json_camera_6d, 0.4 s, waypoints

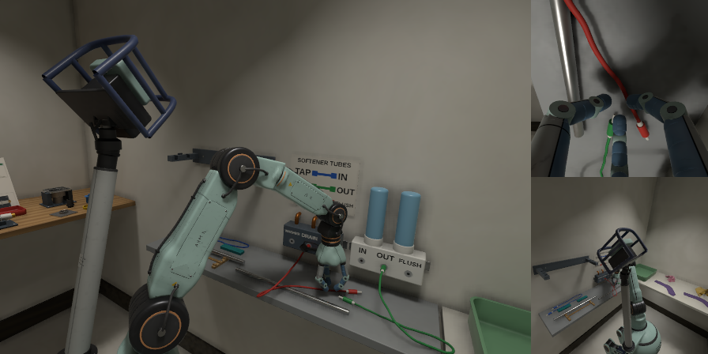R 213 355 856, 4 98 20, 83 -14 53, 22, tips 0 -20 146, 16 9 146, -16 10 146. Base. Camera 542, 4 -98 -19
{"arm": {"position": [0.213, 0.355, 0.856], "rotation": [-0.550, -0.144, 0.823, 0.834, -0.143, 0.532], "gripper": 0.022, "thumb": [0.000, -0.020, 0.146], "index": [0.016, 0.009, 0.146], "middle": [-0.016, 0.010, 0.146]}, "base": [0.000, 0.000, 0.000]}

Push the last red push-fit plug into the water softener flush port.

{"arm": {"position": [0.241, 0.351, 0.871], "rotation": [-0.481, -0.150, 0.864, 0.876, -0.127, 0.465], "gripper": 0.026, "thumb": [0.000, -0.021, 0.146], "index": [0.018, 0.010, 0.146], "middle": [-0.018, 0.011, 0.146]}, "base": [0.000, 0.000, 0.000]}
